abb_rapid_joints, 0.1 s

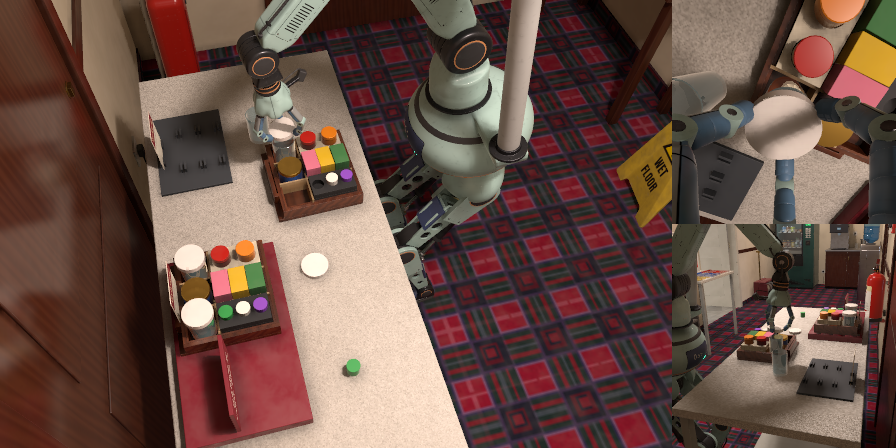R joints -6 19 109 -5 51 -78, 405 30 139, -13 -7 -99, 3 100 -7, 56, tips 0 -34 146, 32 18 146, -31 19 146. Torso joints 255. Base. Camera 502 1058 1260, -12 -54 -83, -97 23 0
MoveAbsJ [-6.0,18.6,109.3,-5.2,51.2,-78.3], vmax, fine, tool0;
g_MoveTo 55.7;
Set_thumb [0.0,-34.5,145.8];
Set_index [32.3,18.4,146.1];
Set_middle [-30.7,18.5,145.9];
Set_torso [255.0];
Set_base [0.0,0.0,0.0];

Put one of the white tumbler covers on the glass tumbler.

MoveAbsJ [-6.3,20.4,109.3,-4.8,49.4,-78.8], vmax, fine, tool0;
g_MoveTo 40.9;
Set_thumb [0.0,-28.4,144.1];
Set_index [21.3,12.9,142.8];
Set_middle [-21.3,13.9,143.4];
Set_base [0.1,0.0,0.0];
